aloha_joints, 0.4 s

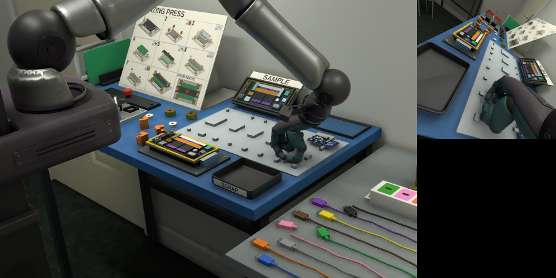R joints 7 77 -31 71 -111 -76 30, 537 -117 -4, -3 0 -100, 5 100 0, 0, tips 18 36 106, 19 55 108, 7 43 71, -10 40 63, -21 39 57. Torso joints 762. Base. Camera -308 -952 617, 54 73 -42, 78 -63 -8
[0.119, 1.343, -0.548, 1.238, -1.931, -1.331, 0.525, 0.00, 0.018, 0.036, 0.106, 0.019, 0.055, 0.108, 0.007, 0.043, 0.071, -0.010, 0.040, 0.063, -0.021, 0.039, 0.057, 0.762, 0.000, 0.000, 0.000]

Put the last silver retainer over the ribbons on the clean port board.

[0.074, 1.265, -0.556, 1.344, -1.937, -1.325, 0.505, 0.00, 0.018, 0.039, 0.105, 0.020, 0.051, 0.106, 0.007, 0.043, 0.067, -0.010, 0.040, 0.059, -0.021, 0.041, 0.054, 0.762, 0.000, 0.000, 0.000]
